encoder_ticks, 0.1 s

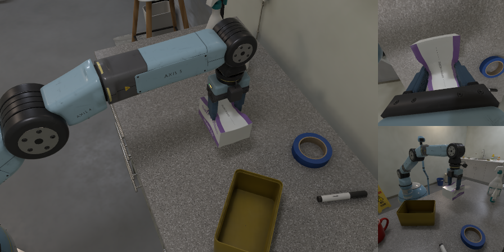R joints -49 54 -1 36 1 90 93, 738 653 164, 0 0 -100, 71 71 0, 64. Camera 897 36 868, -25 58 -77, 92 39 -1
1495,2664,2040,2458,2058,3069,3108,64

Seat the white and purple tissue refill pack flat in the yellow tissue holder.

1526,2634,2021,2499,2068,3060,3167,62
